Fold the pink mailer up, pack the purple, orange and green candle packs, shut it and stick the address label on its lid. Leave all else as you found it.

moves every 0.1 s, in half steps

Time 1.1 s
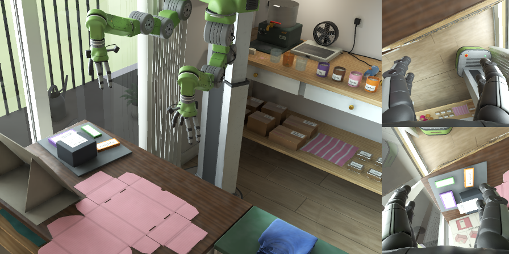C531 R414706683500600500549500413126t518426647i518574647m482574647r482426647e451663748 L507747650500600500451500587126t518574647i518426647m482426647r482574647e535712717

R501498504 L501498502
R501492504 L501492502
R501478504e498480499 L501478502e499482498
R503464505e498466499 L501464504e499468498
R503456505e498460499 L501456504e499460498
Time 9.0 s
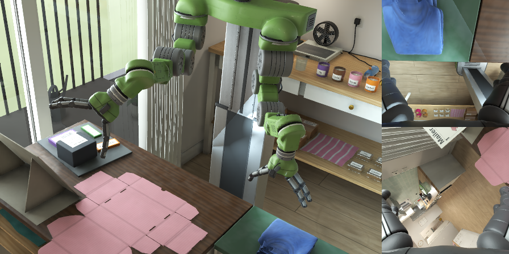C531 R426675524428565473569572489126t518400627i518600630m482600630r482400630e488653614 L587738544500600500421500561126t518601627i518398629m482398629r482602629e586703616

R410380467519458582500e479508507
R427376465522458585500e479508509
R445374464526460588500e477510508
R466378464530462589500e477510508
R485382463533464592500e477510508
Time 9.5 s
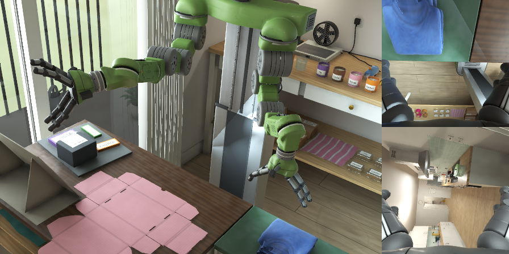C531 R406640512414507449493596526126t518400627i518600630m482600630r482400630e483653616 L587738544500600500421500561126t518601627i518398629m482398629r482602629e586703616

R506394462535466592500
R523410463537468591500
R537428463538470589500
R547448465538472589500
R554470469538472587500
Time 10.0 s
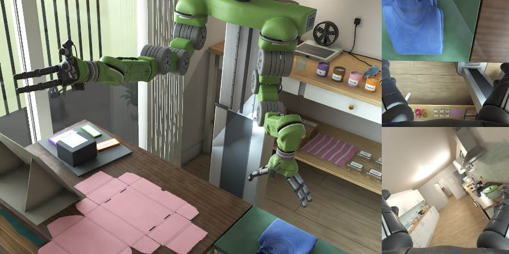C531 R413617500443470424421547540126t518400627i518600630m482600630r482400630e477654618 L587738544500600500421500561126t518601627i518398629m482398629r482602629e586703616

R557488474537474583500
R557502480536476580500
R556520486535476576500e477506508
R552532493534476572500e478500511
R548540499531478567500e481500509
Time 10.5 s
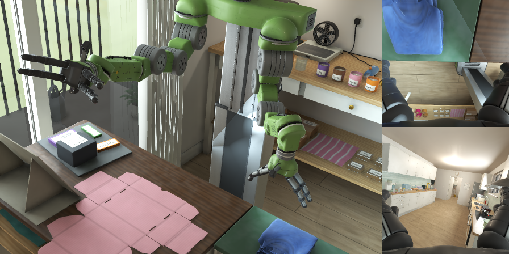C531 R428620493483472406407472525126t518400627i518600630m482600630r482400630e472655621 L587738544500600500421500561126t518601627i518398629m482398629r482602629e586702616

R541548503529478560500e481502507
R535550508527480553500e482500505
R528548512524482548500e484500504
R522548512522482541500e486498505
R517540515518484534500e487496503
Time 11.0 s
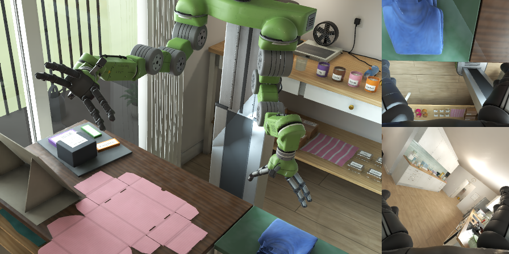C531 R437634494508492401429429500126t518400627i518600630m482600630r482400630e469656622 L587738544500600500421500561126t518601627i518398629m482398629r482602629e586703616

R513534514515488527500e491496504
R509528513511490522500e493496502
R507518512508492515500
R504510509
R502502507501498502500
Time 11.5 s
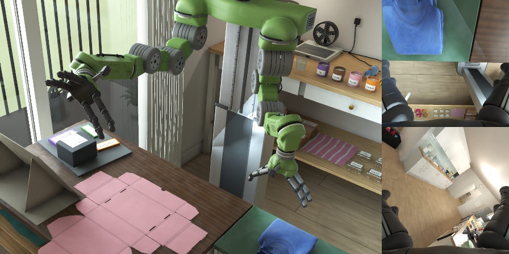C531 R439640496516503401443419488126t518400627i518600630m482600630r482400630e467655623 L587738544500600500421500561126t518601627i518398629m482398629r482602629e586702616

hold
R501498504500500500500
hold
R502500507502500501500t500504504i500496503m500496503r500504503 L498498501500502500500t500497503i500504503m500504503r500496503
R500510521506502500500t500510508i500490506m500490506r500510506e500516508 L487500501500508500500t500491507i500510506m500510506r500490506
R498526539513502499500t500512510i500487508m500487508r500513508e500540516 L475500499500516500500t500488510i500513509m500513509r500487509
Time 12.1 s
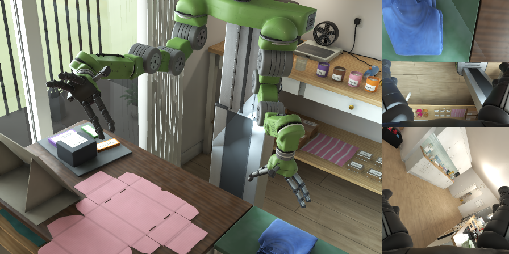C531 R439642497516506401443419486126t518404631i518597632m482597632r482403632e467656624 L586738544500600500422500563126t518598630i518402631m482402631r482598631e586703616

R493548562524502502500t500511508i500488507m500488507r500512507e500558529 L455498498500528500500t500488509i500512508m500512508r500488508
R492562583532502503500t500506504i500491505m500491505r500509505e502552540 L439492494498538499500t500497502i500504502m500504502r500496502e494498492
R488576596539504502500t500500501i500498502m500498502r500502502 L429492495498544499500t500486507i500521509m500521509r500479509
R489580601541504501500t500499500i500497502m500497502r500503502 L425494494500546500500t500498502i500503502m500503502r500497502
R490584603543504501500t500511505i500481507m500481507r500519507 L425496494499548502500t500494503i500513506m500513506r500487506
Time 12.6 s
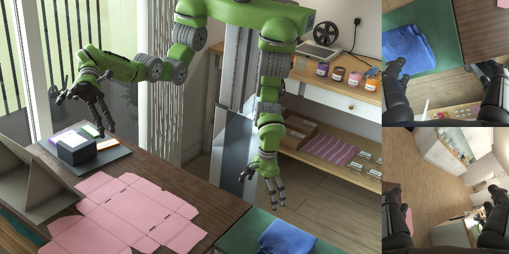C531 R437659517512533406443425466126t518412638i518586639m482586639r482414639e469669635 L570737542501600500448500585126t518581641i518421642m482421642r482579642e582702613

R491586601543504503500t500502501i500500501m500500501r500500501 L425496492499548502500t500504498i500494497m500494497r500507497
R491584599543502503500t500506503i500492503m500492503r500508503 L425496492499548502500i500495498m500495498r500505498
R490584599543502501500t500495498i500510496m500510496r500490496 L424496491499548502500t500503499
R490584599544504500500t500497499 L424496491499548502500
R490586599545504502500 L425494492500548500500
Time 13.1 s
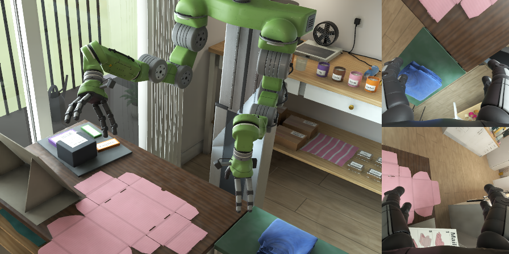C531 R434683543508565424443440444126t518416640i518582641m482582641r482418641e472675647 L550737539500600500489500599126t518585639i518415640m482415640r482585640e576702606

R491586599545502502500 L425494492500548500500
R491584599545502502500 L425496492499548502500e466492472
R490586599545504502500 L425496492499548502500e465488476
R491586599543504501500 L425496492499548502500e463486475
R491588599543504501500 L427496493498546501500
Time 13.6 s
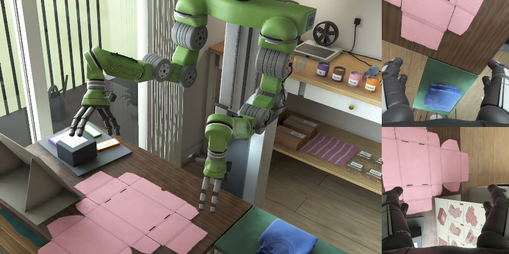C531 R431706569504588453441464427126t518414640i518585640m482585640r482415640e476677654 L530736536501600501533499594126t518585640i518414640m482414640r482585640e566698599

R491586599545504502500 L427498493498546501500
R490586597545504502500 L436506491499540502500
R491588595543504501500 L448518486499530502500
R489590584539504500500 L463536484499518504500
R490590568535502501500 L474550482
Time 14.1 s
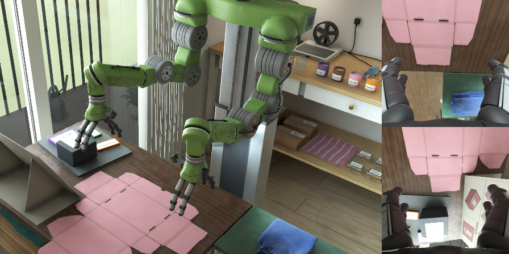C531 R428729595501599488439491422126t518414640i518585640m482585640r482415640e478681659 L514740532501600501561499579126t518585640i518414640m482414640r482585640e557700592

R485594539525502501500 L482560481498502501500
R481594509515500500500 L485562479
R477592485 L487560478
R478586475501500502500e475584470 L489554480e494494490
R483566479e488568484 L494540486e496490493
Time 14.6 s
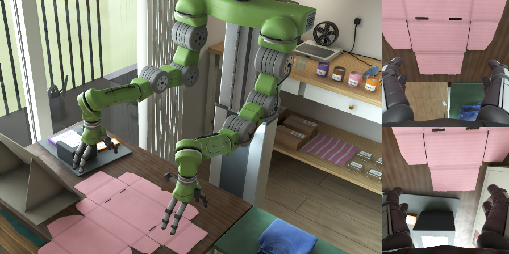C531 R422753597501600501438501421126t518414640i518585640m482585640r482415640e473693654 L509755527501600501562499579126t518585640i518414640m482414640r482585640e554705588

R491542487 L498526493
R496514493 L501510496
hold
hold
hold
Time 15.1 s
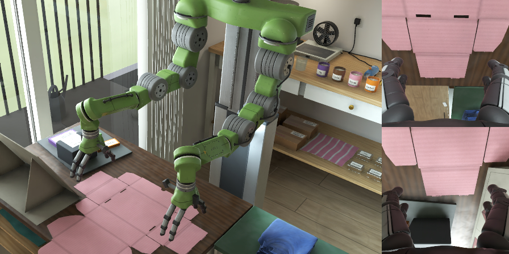C531 R421759595500600500438500421126t518414640i518585640m482585640r482415640e472697653 L509759526500600500562500579126t518585640i518414640m482414640r482585640e554705588

L501498502
hold
hold
R503498503
hold
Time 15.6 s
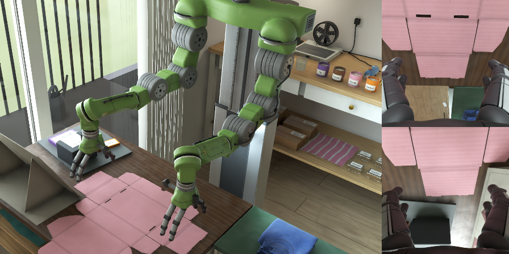C531 R421759595500600500438500421126t518414640i518585640m482585640r482415640e473697653 L508759526500600500561500579126t518585640i518414640m482414640r482585640e554705588

hold
hold
R502496501
R501488502e497498497 L502488501e499488498
R501476502e497490497 L501476502e499478498
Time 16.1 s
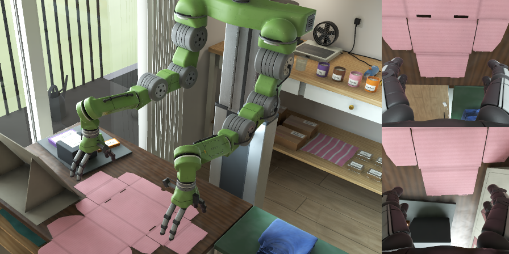C531 R421757595500600500438500421126t518414640i518585640m482585640r482415640e473697653 L509757525500600499561500579126t518585640i518414640m482414640r482585640e554704588

R501470502e497480497 L501470502e497474497
R503478503e497478497 L501478502e497478497
R503490503e497486497 Le499484498
Re497496495
hold
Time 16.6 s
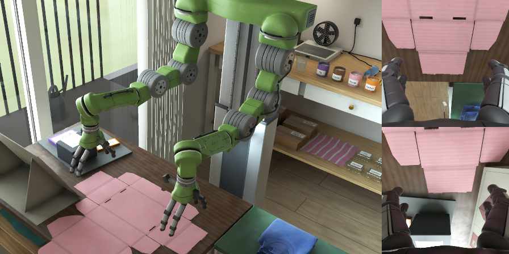C531 R421754595500600500438500421126t518414640i518585640m482585640r482415640e473694653 L509754526500600500561500579126t518585640i518414640m482414640r482585640e554700588

hold
hold
R502506501 L504506501
R503516497501500498500 L505516497502500501500
R504530493 L508530494502500499500
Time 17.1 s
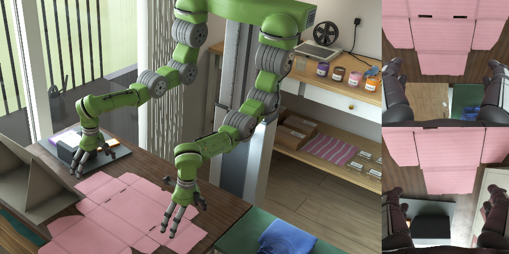C531 R421756594501600501438501421126t518414640i518585640m482585640r482415640e472694652 L509756525500600501561499579126t518585640i518414640m482414640r482585640e554700588

R505540489502500499500 L509540490502500499500
R506548487502500499500 L509548488502500499500
R506546487502500499500 L508546488502500499500
R507536491 L507536491
R505522497 L505522495
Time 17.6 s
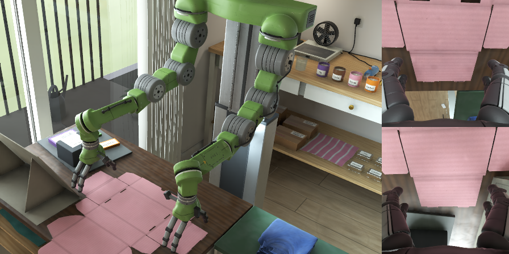C531 R422768591502600503438504421126t518414640i518585640m482585640r482415640e471696648 L511768522502600503561496579126t518585640i518414640m482414640r482585640e553702584

R504508501
L503500503500500500500
R501498502500498500500
hold
R500498500500500500500
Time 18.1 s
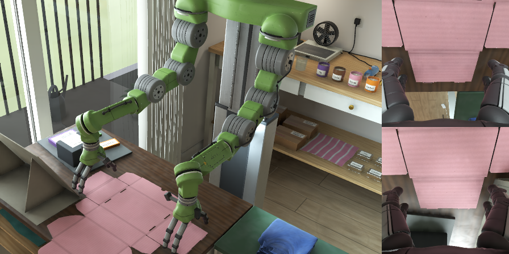C531 R422769591502600503439504421126t518414640i518585640m482585640r482415640e471697648 L511768522502600503561496579126t518585640i518414640m482414640r482585640e553702584

hold
hold
L503496505
R503496505
hold
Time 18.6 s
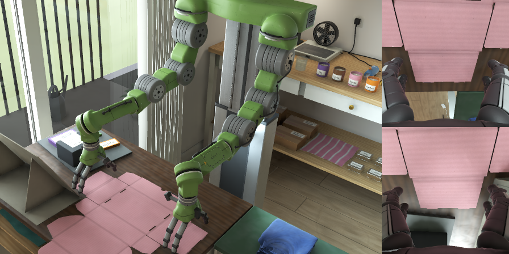C531 R422768591502600503439504421126t518414640i518585640m482585640r482415640e471697648 L511768522502600503561496579126t518585640i518414640m482414640r482585640e554702584

R501498502
hold
hold
L503500503
L503504503
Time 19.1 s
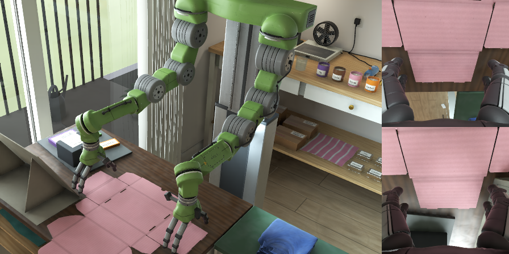C531 R422768591502600503439504421126t518414640i518585640m482585640r482415640e471697648 L511769522502600503561496579126t518585640i518414640m482414640r482585640e554702584

L501508502
L501508502
L501508502
L501510502
L501508502
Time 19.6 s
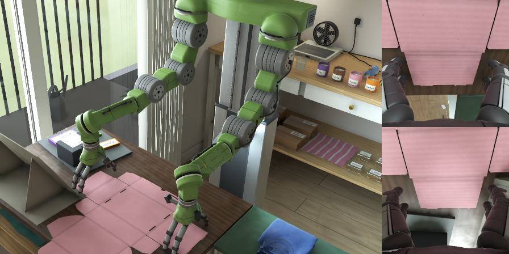C531 R422768591502600503439504421126t518414640i518585640m482585640r482415640e471697648 L511771522502600503561496579126t518585640i518414640m482414640r482585640e553703584

L501508502
L501510502
L501498502
hold
Lm500501500
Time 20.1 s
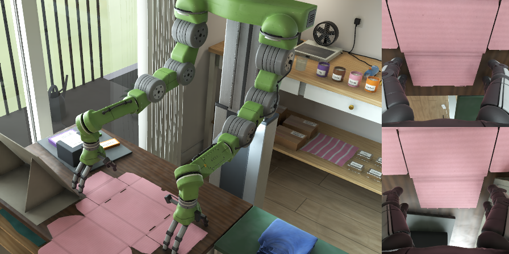C531 R422768591502600503439504421126t518414640i518585640m482585640r482415640e471697648 L511772522502600503561497579126t518585640i518414640m482414640r482585640e554704584

hold
hold
hold
R501502502 L504502501i500501500
R501506502 L502504501501500498500
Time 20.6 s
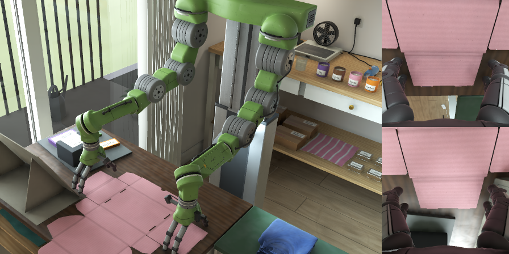C531 R422769591502600503439504421126t518414640i518585640m482585640r482415640e471697648 L511772522502600503561497579126t518585640i518414639m482414639r482585640e554703584

R501512502 L503504503
R504516501 L507504506
R505516504 L515504514
R509510507 L525504523i500502501
R516504517 L537502533i500503502m500502502
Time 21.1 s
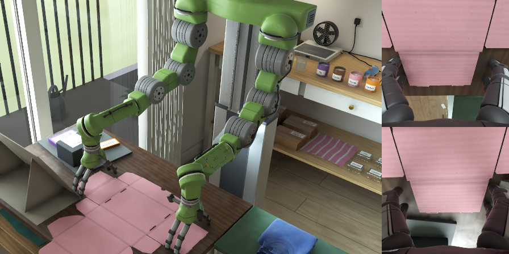C531 R423772592502600502439503421126t518414640i518587639m482587639r482415640e471699649 L514772525502600502561497579126t518585640i518412638m482413638r482585640e556705587

R528502526 L541502540m500503502
R538502535i500498501m500498501 L542502543i500504502
R543502541 L544502543i500505502m500504502
R546502544i500497501m500497501 L545502541i500505502m500504502
R546502544 L543502539503500497500i500504502
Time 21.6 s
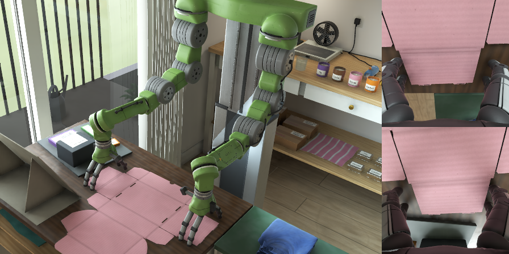C531 R432772601501600502439502421126t518414640i518586639m482586639r482415640e480703658 L525772535502600502561498579126t518585640i518415639m482414639r482585640e564711598

R547502542m500497501 L541500538505500495500i500503502m500504502
R547500542505500497500i500498501 L541498540508500492500
R547498542508500494500 L541494538513500491500i500504503
R545494541508500492500i500498502m500498502 L541492538515500490500i500504503
R545494541511500491500 L541492538516500488500
